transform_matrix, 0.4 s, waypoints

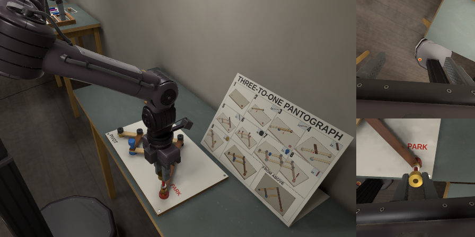R 162 -567 111, 0 0 -100, -21 -98 0, 23. L 429 291 355, 0 0 -100, 0 -100 0, 110. Base. Camera -227 -935 704, 63 50 -60, 61 -79 -1
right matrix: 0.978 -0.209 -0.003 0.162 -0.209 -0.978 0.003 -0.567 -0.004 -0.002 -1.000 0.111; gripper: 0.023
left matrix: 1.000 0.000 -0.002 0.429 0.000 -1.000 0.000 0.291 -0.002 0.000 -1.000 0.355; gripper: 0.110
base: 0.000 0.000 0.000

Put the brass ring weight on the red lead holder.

right matrix: 0.978 -0.209 -0.002 0.163 -0.209 -0.978 0.003 -0.567 -0.003 -0.003 -1.000 0.107; gripper: 0.000
left matrix: 1.000 0.000 -0.002 0.429 0.000 -1.000 0.001 0.291 -0.002 -0.001 -1.000 0.355
